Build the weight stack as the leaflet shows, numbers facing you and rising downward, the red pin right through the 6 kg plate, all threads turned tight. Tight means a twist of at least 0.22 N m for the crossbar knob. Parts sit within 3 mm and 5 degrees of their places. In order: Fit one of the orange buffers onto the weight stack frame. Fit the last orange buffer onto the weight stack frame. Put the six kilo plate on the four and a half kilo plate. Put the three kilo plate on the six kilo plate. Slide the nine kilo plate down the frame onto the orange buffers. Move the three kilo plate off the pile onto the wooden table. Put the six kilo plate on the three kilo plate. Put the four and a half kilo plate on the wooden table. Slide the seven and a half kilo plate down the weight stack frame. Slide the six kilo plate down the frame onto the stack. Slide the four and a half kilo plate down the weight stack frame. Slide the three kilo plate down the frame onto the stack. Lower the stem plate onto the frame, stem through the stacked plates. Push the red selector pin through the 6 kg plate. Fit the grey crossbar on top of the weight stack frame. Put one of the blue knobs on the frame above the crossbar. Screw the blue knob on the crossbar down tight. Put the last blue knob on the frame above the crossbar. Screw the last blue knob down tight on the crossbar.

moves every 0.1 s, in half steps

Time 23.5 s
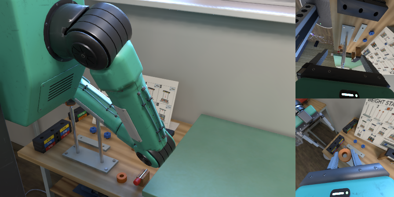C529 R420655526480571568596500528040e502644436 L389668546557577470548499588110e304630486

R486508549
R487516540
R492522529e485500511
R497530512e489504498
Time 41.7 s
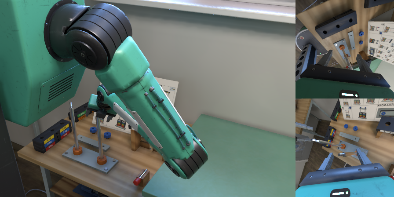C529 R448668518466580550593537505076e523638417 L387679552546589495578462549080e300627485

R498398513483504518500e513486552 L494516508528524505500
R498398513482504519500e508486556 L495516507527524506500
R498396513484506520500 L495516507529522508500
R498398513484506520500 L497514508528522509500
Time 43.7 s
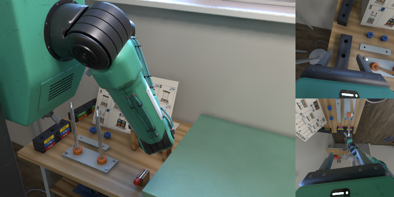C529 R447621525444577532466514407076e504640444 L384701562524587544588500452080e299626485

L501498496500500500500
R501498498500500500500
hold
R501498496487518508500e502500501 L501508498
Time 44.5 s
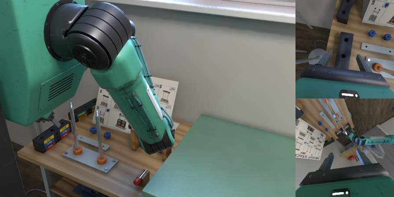C529 R447621525445577532425470442076e504640444 L384706562524587544588500452080e300628485

R501498496442580535500e509496501 L499498497
R501498496440582534500e502500501
R502498497440580534500e496502502
R499498497440582534500e494502501
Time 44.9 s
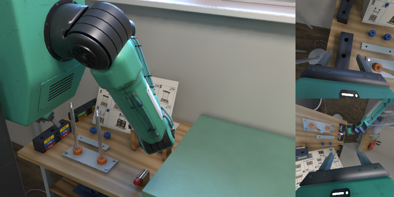C529 R447620525444577531420441503076e504640444 L384706562524587544588500452080e300628485

R499498497440582534500e493502500
R499498497442582535500e496502499
R502498497442582535500e503500499
R502498497440580534500e503500499
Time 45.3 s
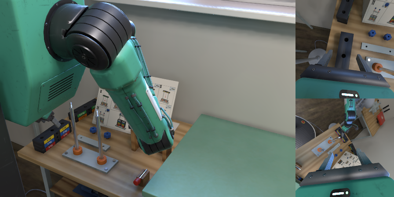C529 R447620525444577532466444576076e503641444 L384706562524587544588500452080e300628485

R502498497439582536500e496500499
R499500497440582534500e497502501
R499498497442582535500
R499500484454566529500e457518488
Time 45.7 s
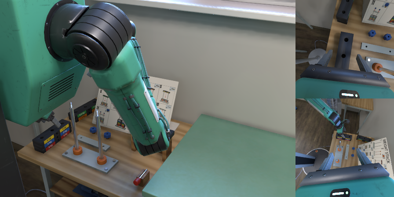C529 R447621525444576532530483594076e500642444 L384706562524587544588500452080e300628485

R494506459471540517500
R497532452485520507500
R505570465492510504500
R511598481495506504500
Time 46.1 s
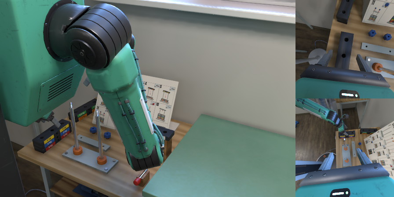C529 R446631517444577532544495589076e495647432 L384706562524587544588500452080e300628485

R512608489496506502500
R513610495496504502500
R512608496499504502500
R511604498499504502500
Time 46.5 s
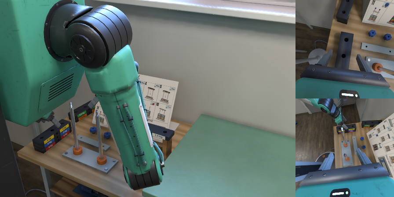C529 R449655517444576532547498588076e494649417 L384706562524587544588500452080e300628485

R512604496497504501500
R512590496499504502500e502500470
R509566497
R507540497500502500500
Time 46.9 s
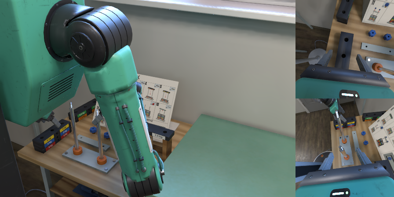C529 R451673516444576532549500587076e494650409 L384706562524587544588500452080e300628485

hold
hold
R499498497
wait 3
R501496498
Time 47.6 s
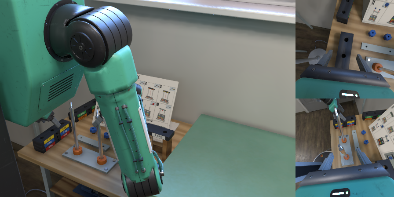C529 R451674516444576532549500587076e494650408 L384706562524587544588500452080e300628485

hold
hold
hold
L501516496502502501496
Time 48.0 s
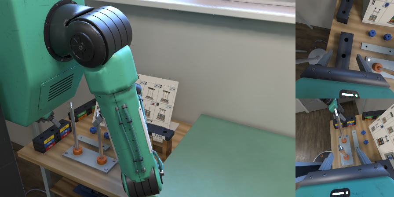C529 R451673517444576532549500587076e494650409 L384706562524587544588500452080e300628485

L501536496
L501540496501502498500
L499534497
L499530497
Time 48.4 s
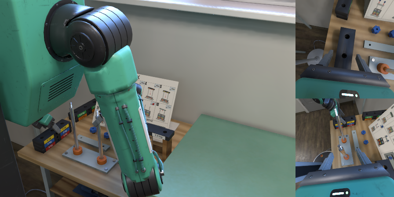C529 R451673517444576532549500587076e494650409 L383715561525586544587500451076e303630484

L501526498
L501516498
hold
hold
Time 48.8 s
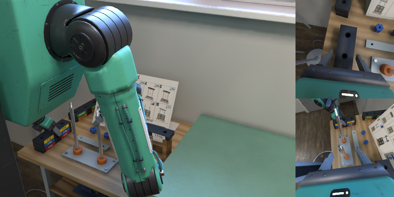C529 R451673517444576532549500587076e494650409 L384718561525586544587500451076e305632483

L499496497500500500460
L499498497502500501460
L499498497502500501460
L502498497500500500490
L502498497500500500490
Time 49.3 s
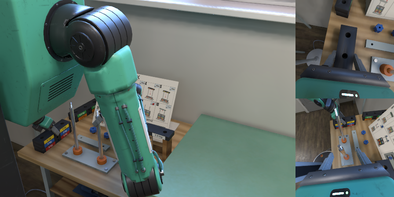C529 R451673517444576532549500587076e494650409 L383718561525586544587500451056e305632483

L502498497500500500490
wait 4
L502492497
L501484498501500503500
L498478503506502512500
L496470509514502519500
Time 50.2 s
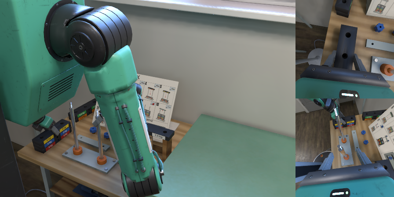C529 R451674517444576532549500587076e494650409 L383717562521587544587504451056e305632483

L496466509517502524500
L495466511520502528500
L495456511521502529500
L495456511520502528500
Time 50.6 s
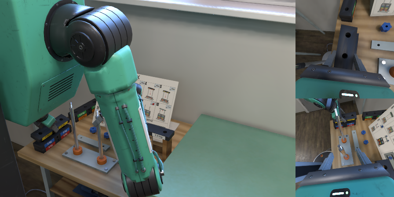C529 R451673517444576532549500587076e494650408 L382713564507584553584524451056e309635481

L495464514516502526500
L500472517514502522500
L508478527509502511500
L516484540
